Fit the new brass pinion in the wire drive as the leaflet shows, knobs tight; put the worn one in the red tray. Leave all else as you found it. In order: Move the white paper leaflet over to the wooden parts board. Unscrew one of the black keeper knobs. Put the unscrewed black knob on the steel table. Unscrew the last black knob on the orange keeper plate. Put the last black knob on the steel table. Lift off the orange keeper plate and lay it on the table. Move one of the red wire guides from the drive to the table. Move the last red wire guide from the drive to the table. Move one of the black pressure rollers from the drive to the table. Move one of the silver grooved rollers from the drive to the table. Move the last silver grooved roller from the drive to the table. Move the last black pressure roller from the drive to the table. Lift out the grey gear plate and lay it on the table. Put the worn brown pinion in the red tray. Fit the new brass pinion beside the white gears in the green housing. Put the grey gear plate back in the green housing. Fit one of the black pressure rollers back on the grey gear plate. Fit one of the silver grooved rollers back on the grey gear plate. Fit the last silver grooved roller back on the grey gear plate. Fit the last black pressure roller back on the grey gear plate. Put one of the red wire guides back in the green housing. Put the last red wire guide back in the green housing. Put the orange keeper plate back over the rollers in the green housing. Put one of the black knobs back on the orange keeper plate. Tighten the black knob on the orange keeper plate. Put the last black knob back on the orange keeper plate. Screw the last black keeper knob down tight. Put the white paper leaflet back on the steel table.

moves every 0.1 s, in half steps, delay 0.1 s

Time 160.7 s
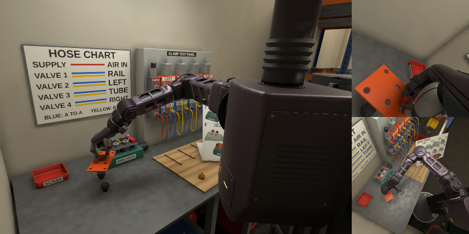C517 R435592411500600501402500482008t513527604i520547605m505549606r492535547l482535542e515528444

R498546394497442500500
R499556411498450501500e441516471
R501564437500460500500
R501568464500466500500
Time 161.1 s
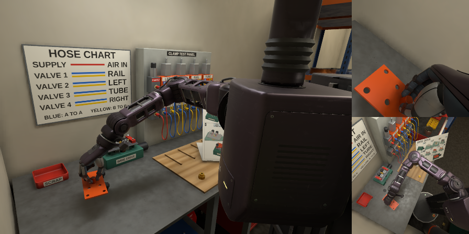C517 R434602390500600500417500445008t513527604i520547605m505549606r491536547l482535542e503531439

R502562483500476500500
R501550494498486501500
R502536496500492500500
R502526499
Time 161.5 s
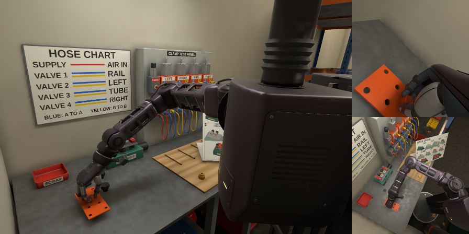C517 R434613385500600500427500431008t513527604i520547605m505549606r491536547l482535542e497536434

R503516498
R502506499
hold
hold
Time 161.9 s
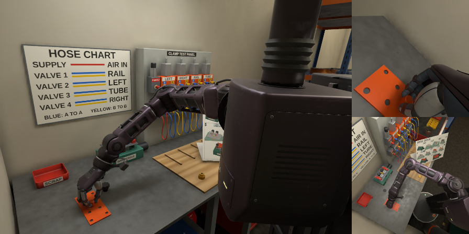C517 R434618385500600500429500430008t513527604i520547605m505549606r491536547l482535542e496538434

hold
R502500499500498500500t501507498i499497499m500496498
Rt499500500i500499500m500499500
Rt500498500i500502500m500502500
R502496496t500496500i500504500m500504500
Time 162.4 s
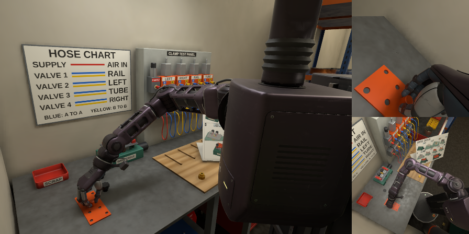C517 R434618385500600500430500429010t513526605i521548605m505549606r491536547l482535542e496538434

R503484498t500490500i500512500m500513500r500500501l500500501
R502466499t500478500i500526500m500526499r500498505l500499503
R499446508501512502500t500470500i500533500m500532499r500499504l501498505
R498436521501526502500t500477500i499525500m500524499r500498504l500499503e524462519
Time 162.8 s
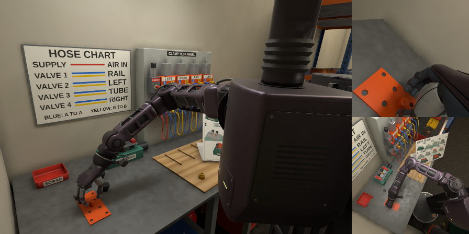C517 R434614386500600500429500430042t513512605i521565606m505567606r491535549l481535544e497537434

R495438546500540500500r500499504l501498503
R491446572500550500500m500503500r500499504l501499502
R488458594500560500500r500501503l501499502
R486464608500570500500r500500502
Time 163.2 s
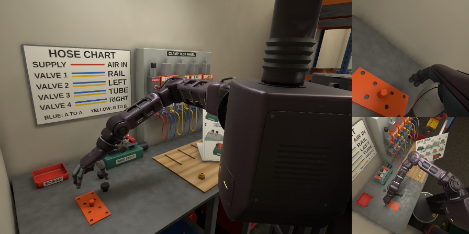C517 R433602397500600500412500453078t513494605i520585606m505585605r491533554l482532548e503531439

R486468612500576500500r500500501l500500501
R484466612500580500500l500500501
R484466612500582500500
R484468612502582499500
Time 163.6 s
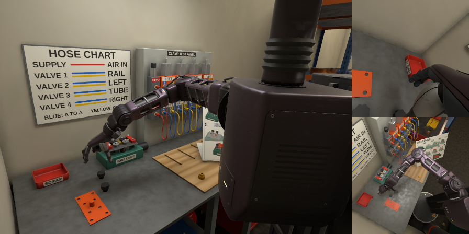C517 R429596419500600499400500503078t513494605i520585606m505585605r491533555l482532549e511530442

R485472614503580500500l500500501e494490499
R484478612503574500500e484490495
R485486604503564500500
R488496594502554499500
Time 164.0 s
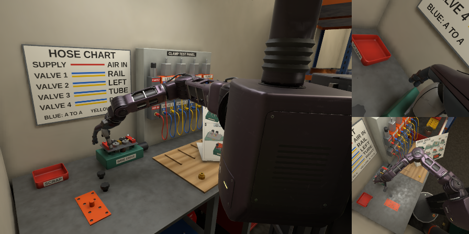C517 R426591441500600500415500552078t513494605i520585606m505585605r491533555l482532550e511528442

R490510574502540499500
R492520556500530500500
R494532529501518502500
R498540511
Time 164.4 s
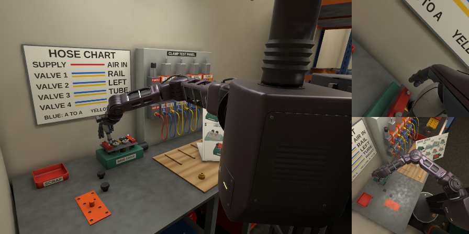C517 R424593456500600499432501573078t513494605i520585606m505585605r491533555l482532550e506529440

R500536500502502499500
R502526499
hold
R500504497
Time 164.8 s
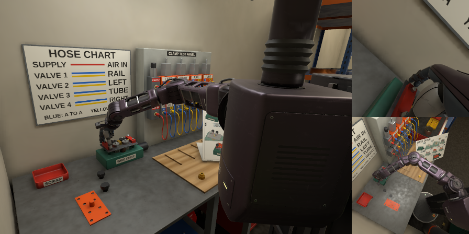C517 R424600457501600500433500574078t513494605i520585606m505585605r491533555l482532550e504532439

hold
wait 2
R503498498t500504500i500496500m500495500
hold
Rt500504500i500496500m500495500
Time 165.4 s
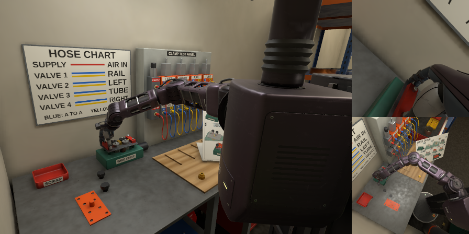C517 R424600457501600500433500574077t513495605i520584606m505584605r491533555l482532550e504532439

Rt500503500i500497500m500495500
Rt500504500i500496500m500495500
Rm500495500
Rt500499500i500497500m501500500
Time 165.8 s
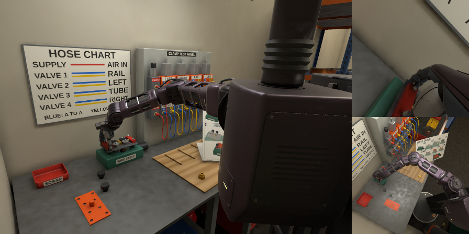C517 R424600457500600500433500574066t513499605i520578606m505578605r491533555l482532550e504532439

Rt500503500i500501500m500499500
Rt500508501i500499500m500497500r500501498l500501498
Rt500513501i500497501m500494500r500500497l501500498
R500490497t500511501i500495501
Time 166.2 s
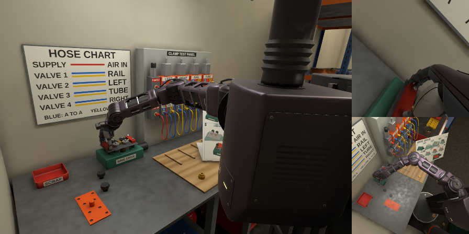C517 R424600457500600500433500574065t513500605i520578606m505578605r491534554l482533549e504532439

R500480497m500493499r500500498l501501498
R500470497r500500498l501500498
R502464496i500495500r500500498
R503464498m500494500r500500498l500500498
